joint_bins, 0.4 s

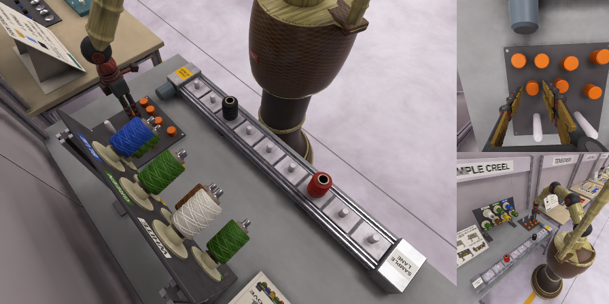R joints 2 55 24 66 0 35 -20, 715 -23 44, -1 0 -100, -30 95 1, 48. Torso joints 438. Base. Camera 617 723 820, -19 -47 -86, -91 41 -2

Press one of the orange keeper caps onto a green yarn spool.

128 135 128 124 128 125 128 92 128 128 128 128
